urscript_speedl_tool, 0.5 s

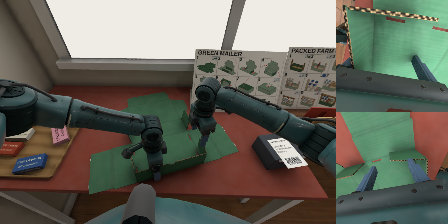R 119 484 370, 0 100 -2, 25 -2 -97, 72. L -50 555 289, -1 100 0, -24 0 97, 100. Base. Head -8 44. Camera 571, 0 70 72, 100 0 0

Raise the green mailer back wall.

speedl(in_tool([0.000, 0.000, 0.000, 0.00, 0.00, 0.00]), a=5) # right
rq_move(87) # right
speedl(in_tool([0.000, 0.000, 0.031, 0.00, 0.00, 0.00]), a=5) # left
rq_move(23) # left
set_base([0.000, 0.000, 0.000])
set_head([0.00, 0.00])
